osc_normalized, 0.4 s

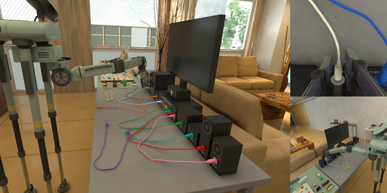R 840 375 55, 16 1 -99, -2 100 0, 22. Base. Camera 472 -1157 487, 23 92 -32, 97 -23 4

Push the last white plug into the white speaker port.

[-0.021, 0.002, -0.004, 0.000, 0.000, 0.000, 0.64, 0.000, 0.000, 0.000]
